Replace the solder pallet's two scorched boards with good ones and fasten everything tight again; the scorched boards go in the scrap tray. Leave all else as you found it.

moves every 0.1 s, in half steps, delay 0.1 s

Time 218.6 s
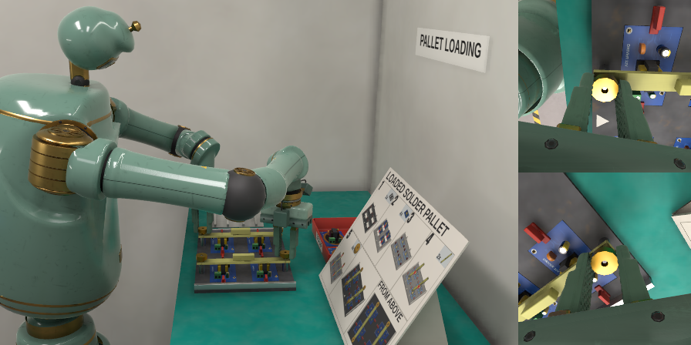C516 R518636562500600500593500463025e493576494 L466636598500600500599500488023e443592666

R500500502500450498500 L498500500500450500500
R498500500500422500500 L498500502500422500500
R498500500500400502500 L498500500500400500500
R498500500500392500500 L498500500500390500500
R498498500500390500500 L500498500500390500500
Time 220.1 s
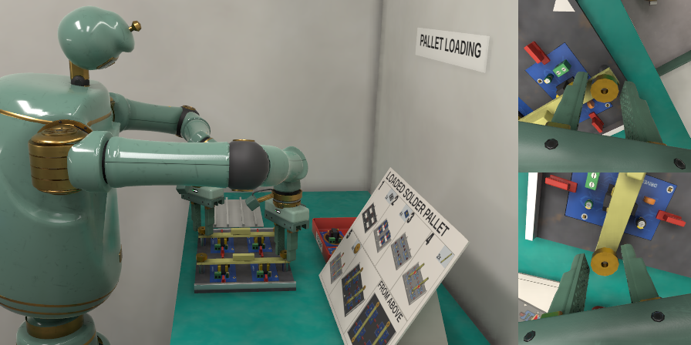C516 R518637562500600500436500577034e495562496 L467636598500600500418500558034e447578668

R500498500500388500500 L500498500500388500500
R500498500500388500500 L498500500500390500500
R498500498500390500500 L498498500500390500500
R498498500500390500500 L500498500500390500500
R498498500500388500500 L500498498500388502500
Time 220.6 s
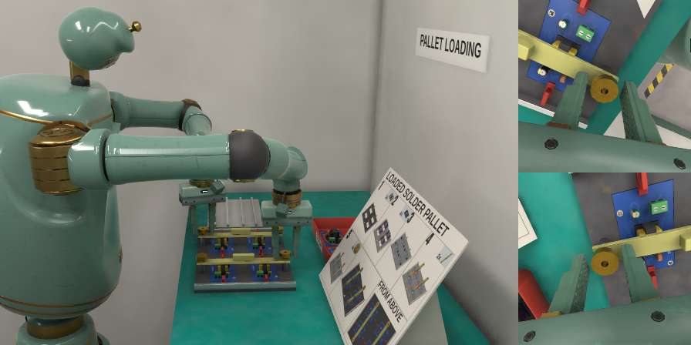C516 R518637562500600500402500483034e495559497 L466636598501600500409500458034e449573668

R500500500500390500500 L498498500500390502500e504488496
R500500498500390500500 L498500500500390500500
R500498500500388500500 L498500500500388500500
R498498500498388500500 L498498500500388500500
R498498500498396500500 L500498500500396500500
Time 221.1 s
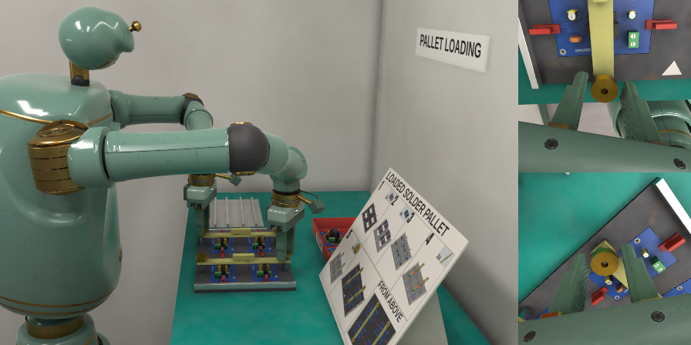C516 R518637562500600500466501406034e495556498 L466636598500600500491500400034e450568668

R498498500500434500500 L500500500500434500500
hold
hold
hold
R500500500500524500466 L498498500500524500466
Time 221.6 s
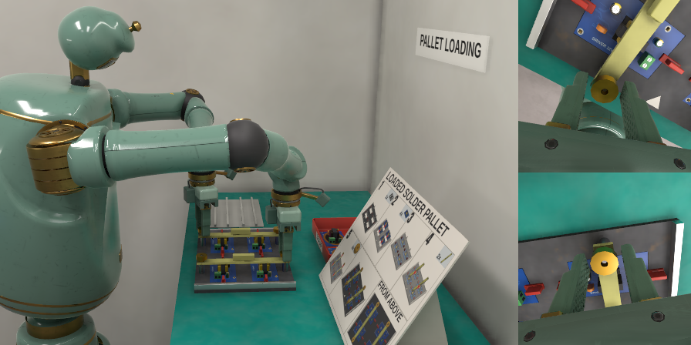C516 R518636562500600500515500401034e494555499 L466636598500600500540500408034e451566667

R500500500500550500500 L498498500500550500500
R498498500500578500500 L498500500500578500500
R498498500500600500500 L498500500500600500500e494522504
R498498500500608500500 L498500500500608500500
R498498500500612500500 L498500500500612500500
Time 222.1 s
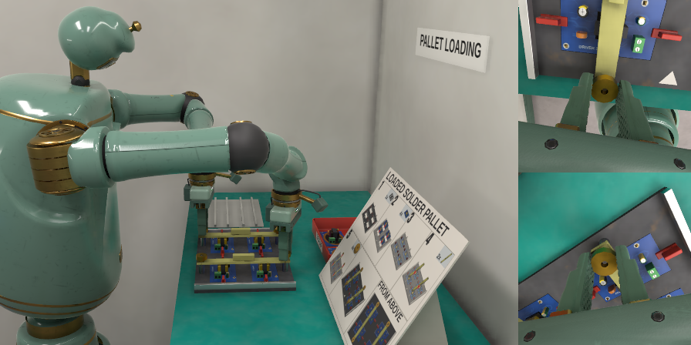C516 R518637562500600500471500404023e495556498 L466636598500600500496500400025e450568668

R498498500500612500500 L498500500500612500500
R498498500500612500500 L498500500500612500500
R498498500500612500500 L498500500500612500500
R498498500500612500500 L498500500500610500500
R498498500500612498500e500518492 L498500500500612500500e492524502
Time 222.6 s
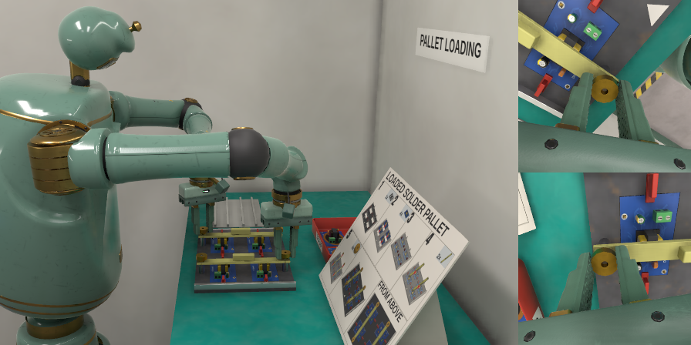C516 R518637562500600500401500487023e495558497 L466636598500600500407500463025e449573668

R498498500500610498500 L498500500500612500500
R498498500500612500500 L498500500500612500500
R498498500502612500500 L498500500500612500500
R498498500500612498500 L498500500500612500500
R498498500500610500500 L498500500500610500500
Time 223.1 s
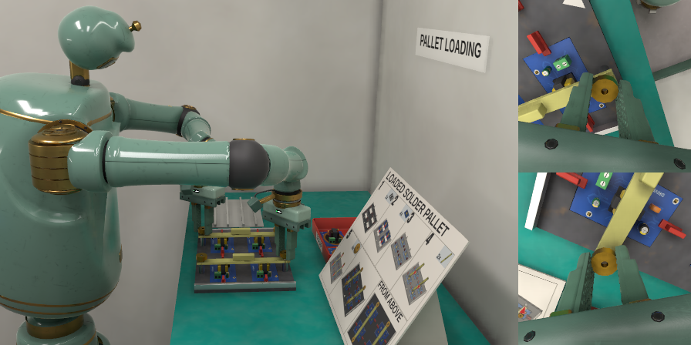C516 R518637562500600500440500580023e495563496 L466636598500600500422500562025e447578668

R498498500500612500500 L498500500500612500500e492524500
R498498500500612500500 L498500500500612500500
R498498500500612500500 L498500500500610500500
R500498500500612500500 L498500500500610500500
R500498500500612500500 L498500500500612500500
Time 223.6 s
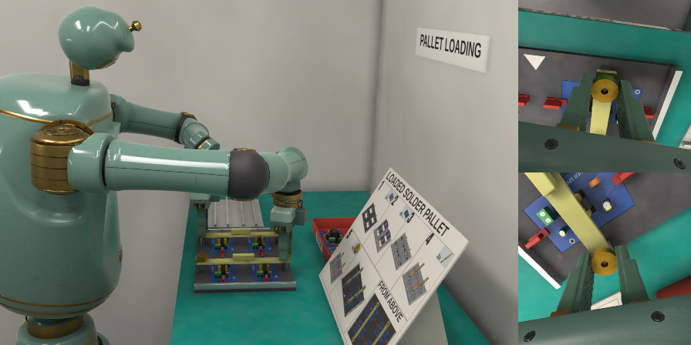C516 R518637562500600500539500592023e495567495 L466636598500600500513500599025e446583668

R500498500500610498500 L498500500500612500500e492526498
R500498500500610498500 L498500500500612500500
R500498500500610500500 L498500500500610500500
R500498500502612500500 L498500500500612500500
R500498500502604498500 L498500500500604500500
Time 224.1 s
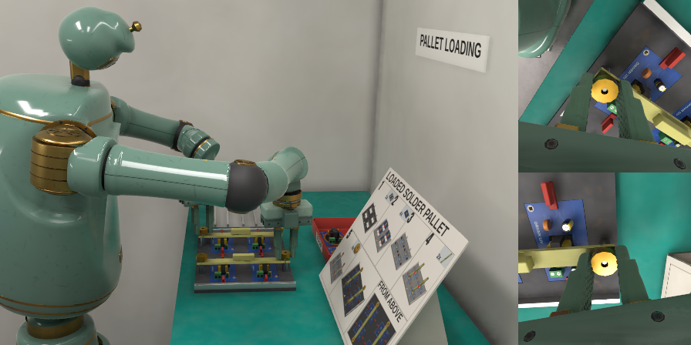C516 R518637562500600500599500512023e494573494 L466636598500600500593500537025e444589667

R500498500500564500500 L498500500500564500500
R500498500500522500500 L498500500500522500500
hold
hold
R500498500500476498514 L498500500500476500514
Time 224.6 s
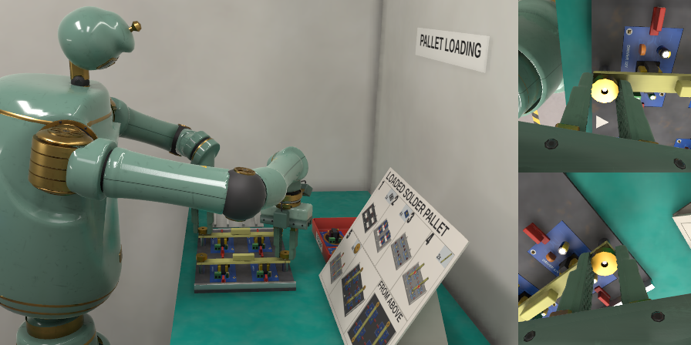C516 R518637562500600500593500463023e494575494 L466636598500600500599500488025e443591666

R500498500500448498511 L498500500500448500509e500496502
R498498500500420500500 L498500500500420500500
R498500500500400500500 L500498500500400500500
R498498500500392500500 L500498500500392500500
R498498500498388500500 L500498500500390500500
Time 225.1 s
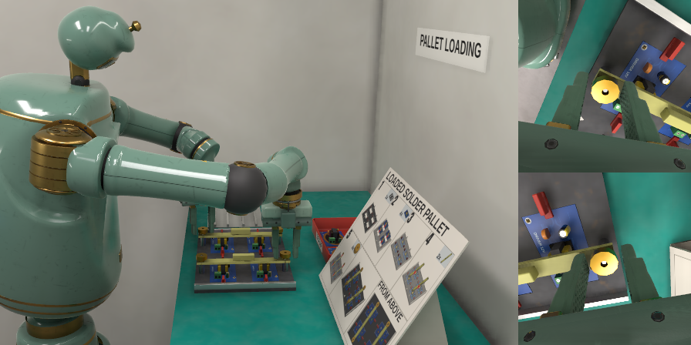C516 R518637562500600500598500517034e494572494 L466636598500600500591500542034e444589667

R498498500498388500500 L500498500500388500500
R498500500500390500500 L500498500500388500500
R500500500500388500500 L500498500500388500500e504486502
R500498498500388500500 L498498500500388500500
R500498500500388500500 L498500500500388500500
